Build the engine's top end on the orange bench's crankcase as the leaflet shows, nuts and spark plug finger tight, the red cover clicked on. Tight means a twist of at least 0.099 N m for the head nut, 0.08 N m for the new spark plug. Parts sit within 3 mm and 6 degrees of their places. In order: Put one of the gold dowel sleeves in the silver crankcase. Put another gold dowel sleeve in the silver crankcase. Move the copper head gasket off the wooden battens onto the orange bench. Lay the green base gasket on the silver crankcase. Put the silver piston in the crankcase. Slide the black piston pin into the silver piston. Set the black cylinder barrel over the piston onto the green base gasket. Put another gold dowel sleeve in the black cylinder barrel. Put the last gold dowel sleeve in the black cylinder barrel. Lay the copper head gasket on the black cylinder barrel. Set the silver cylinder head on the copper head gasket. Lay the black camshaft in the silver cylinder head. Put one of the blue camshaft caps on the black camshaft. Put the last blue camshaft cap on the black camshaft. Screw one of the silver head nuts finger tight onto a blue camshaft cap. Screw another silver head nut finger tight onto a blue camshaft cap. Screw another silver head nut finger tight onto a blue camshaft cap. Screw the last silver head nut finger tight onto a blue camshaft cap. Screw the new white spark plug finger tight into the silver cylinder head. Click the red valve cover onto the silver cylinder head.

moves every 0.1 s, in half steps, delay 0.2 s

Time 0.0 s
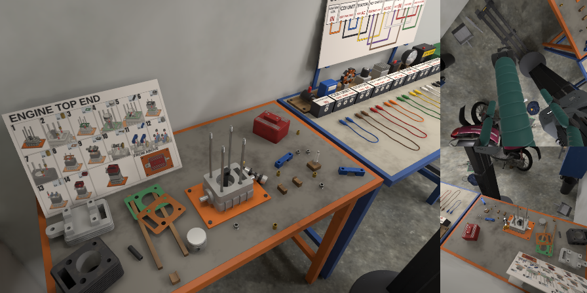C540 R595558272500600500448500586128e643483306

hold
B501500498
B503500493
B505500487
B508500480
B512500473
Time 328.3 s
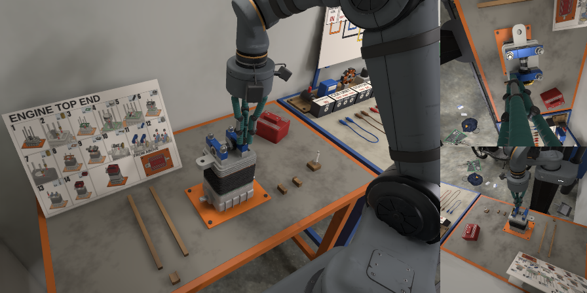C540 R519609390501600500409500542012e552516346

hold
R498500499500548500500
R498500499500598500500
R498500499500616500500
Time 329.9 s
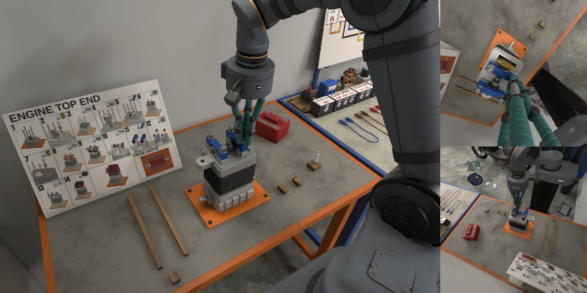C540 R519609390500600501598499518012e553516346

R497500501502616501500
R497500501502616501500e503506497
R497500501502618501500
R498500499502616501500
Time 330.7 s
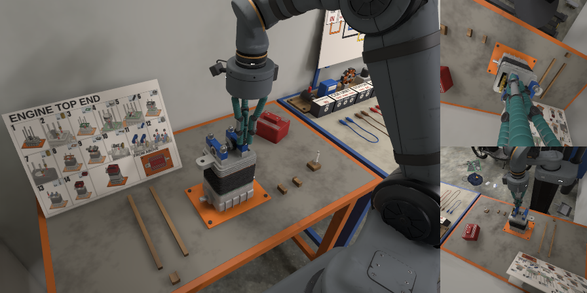C540 R519610390501600500500500400012e553517346

R498500499502608501500
R498500499502568501500
hold
R497500501500504500500
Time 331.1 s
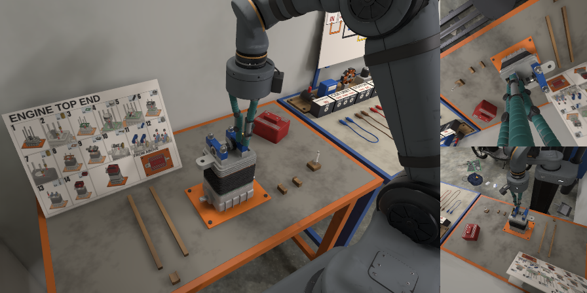C540 R519610390501600501425501434012e553518345

hold
R498500499500500500515
R498500499500498500511
hold
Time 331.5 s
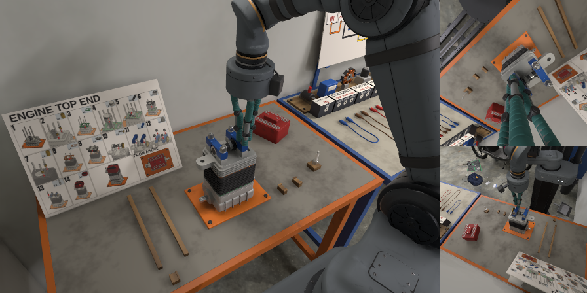C540 R519610390501600501418501443012e553518345

R500500500
R500500500500492500500
R500500500500452500500
R500500500498408499500
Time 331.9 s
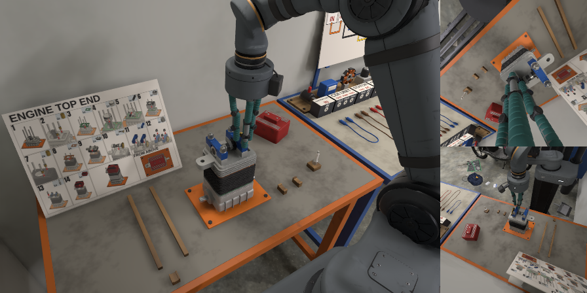C540 R519610390501600501418501443023e553518345

R500500500498388499500
R500500500500384500500
R500500500500382500500
R502500501500382500500
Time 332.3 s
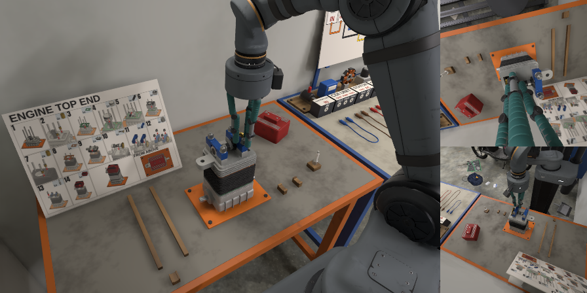C540 R519610390501600500461501408023e553517346

R501500503498384499500
R500500500498384499500
R500500500500384500500
R500500500500384500500e503504499
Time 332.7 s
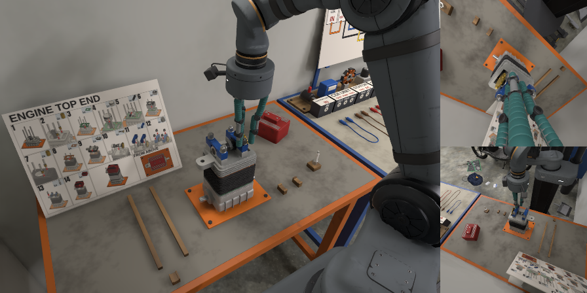C540 R519610390500600501546500411023e553516346

R500500500500382500500
R500500500498382499500
R500500500498384499500
R500500500500384500500
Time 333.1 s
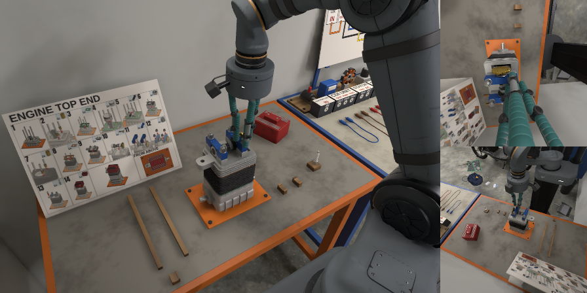C540 R519610390500600501598500479023e553517346

R500500500500384500500
R500500500500384500500
R500500500499384497500
R500500500499384497500
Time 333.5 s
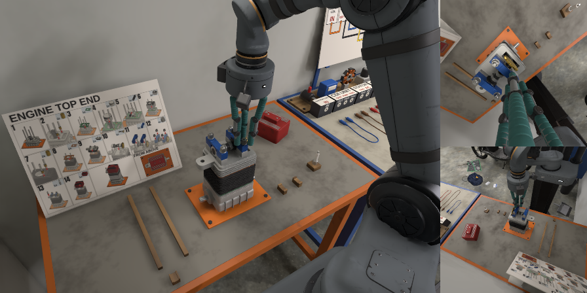C540 R519609390500600501579500561023e553516346

R500500500498384499500e502506501
R500500500498382499500
R502500501500382500500
R500500500500384500500
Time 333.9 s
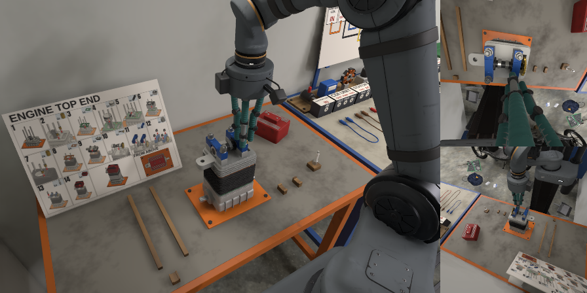C540 R519610390501600500505500600023e552516346

R500500500498384499500
R500500500498392499500
R500500500500432500500
R500500500500474500500
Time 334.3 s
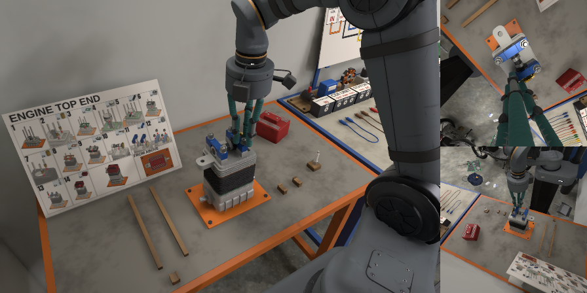C540 R519609390501600500426500568023e552516346

hold
hold
R500500500500502500477
hold
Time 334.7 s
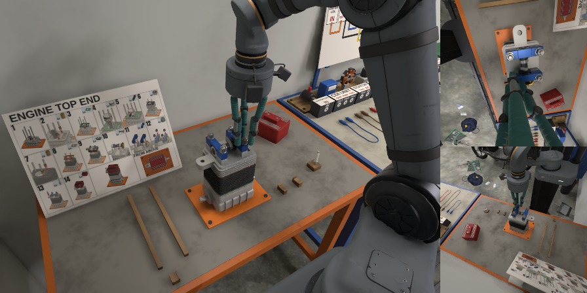C540 R519609390501600500409501542023e552516346

hold
hold
hold
hold
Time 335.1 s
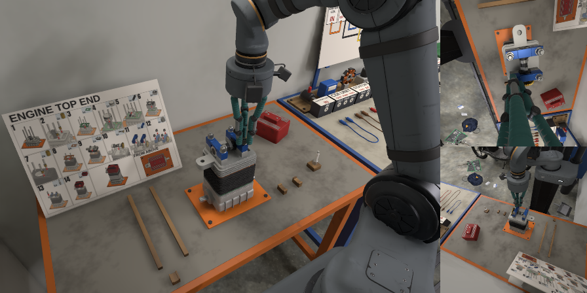C540 R519610390501600500409501542013e552516346

hold
hold
hold
hold
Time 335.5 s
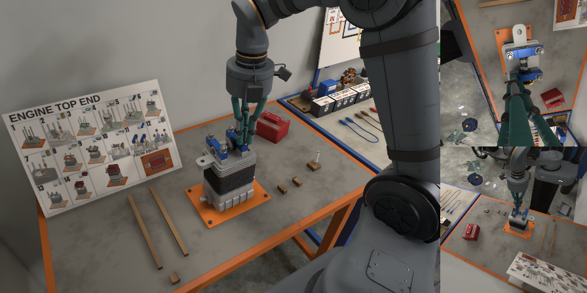C540 R519610390501600500409501542012e552516346

R498500499501548498500
R498500499503596499500
R498500499502616501500e505506498
R498500499500616500500
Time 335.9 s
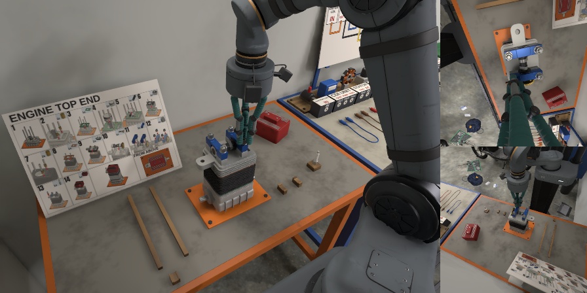C540 R519610390501600500416501554012e552516346

R498500499500618500500
R498500499502618501500
R498500499502616501500
R498500499502616501500
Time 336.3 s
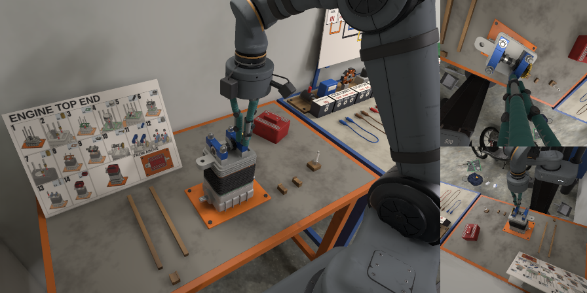C540 R519610390502600500487500599012e552516346

R498500499500618500500
R498500499502618501500
R498500499502616501500e505506498
R498500499502616501500
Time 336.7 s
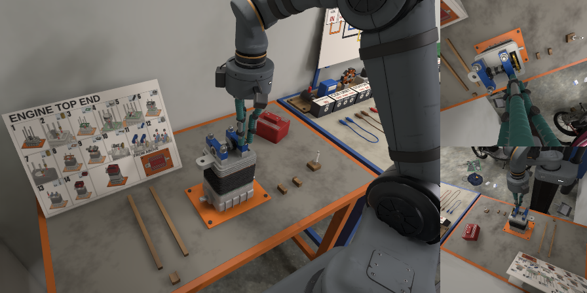C540 R519610390501600500568500573012e552516346

R498500499502616501500
R498500499500616500500
R498500499500616500500
R498500499502618501500
